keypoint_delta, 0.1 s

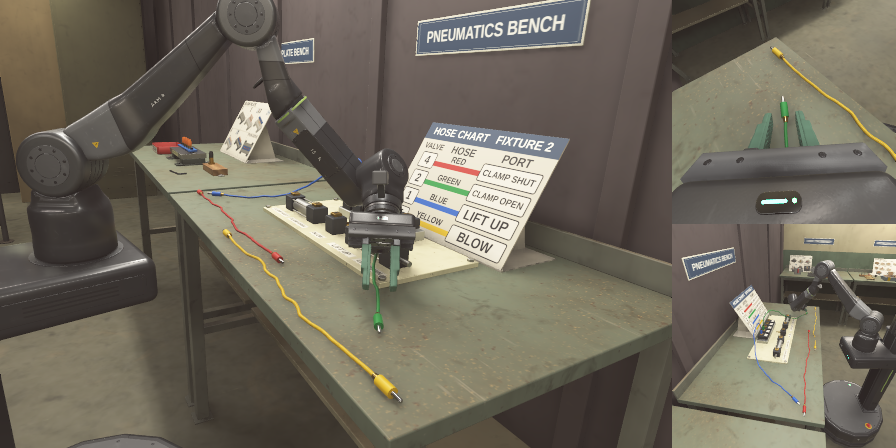R 78 299 685, -6 64 -76, -100 -1 8, 32. Base. Camera 356, 1 29 96, 100 -3 0

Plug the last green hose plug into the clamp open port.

R495511486508500500507500496 B500500500
